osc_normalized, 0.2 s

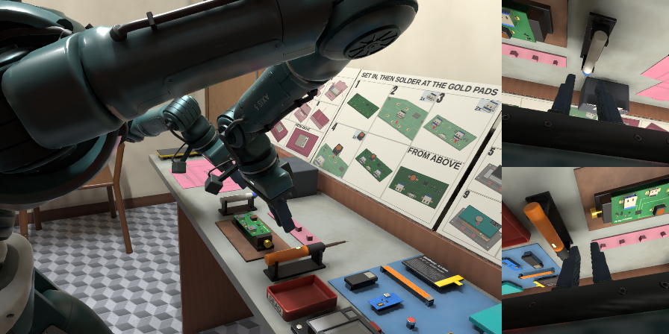R 420 -76 73, 43 0 -90, 0 100 0, 16. L 424 143 78, 62 -1 -78, 1 100 0, 29. Base. Camera 94 -622 388, 40 86 -32, 91 -42 2

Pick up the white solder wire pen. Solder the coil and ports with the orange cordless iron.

[0.021, -0.183, 0.003, 0.000, -0.204, 0.001, 0.70, -0.002, -0.005, -0.004, 0.000, 0.000, 0.000, 0.46, 0.000, 0.000, 0.000]
